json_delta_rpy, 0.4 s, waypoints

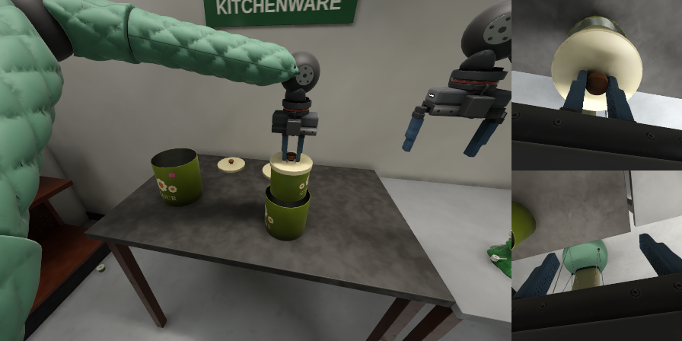R 621 -283 342, 0 0 -100, 0 -100 0, 110. L 645 34 273, 0 0 -100, 0 -100 0, 26. Base. Camera 149 18 520, 83 20 -52, 23 -97 0

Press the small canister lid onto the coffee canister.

{"right": {"position": {"x": 0.4, "y": 0.2, "z": -0.2}}, "left": {"position": {"x": 1.0, "y": 0.3, "z": -90.1}, "rotation": {"roll": 0.0, "pitch": 0.1, "yaw": 0.0}, "grip": 0.00}}
